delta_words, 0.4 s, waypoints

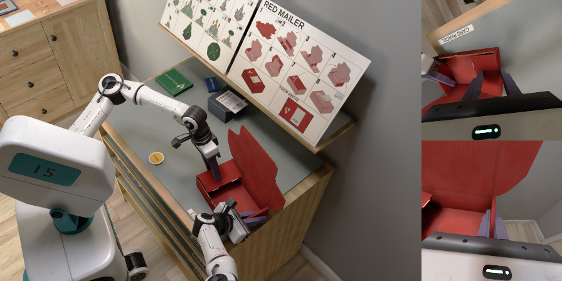R 163 1152 599, 73 55 41, 49 0 -87, 9. L 5 1109 751, 23 96 -13, -46 22 86, 51. Base. Camera 1190, 0 78 63, 100 1 0

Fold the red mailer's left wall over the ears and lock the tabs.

R down 1 away 1 tipleft 1 close 3 L right 22 down 28 away 13 tipaway 22 ccw 4 tipright 13 B500500500
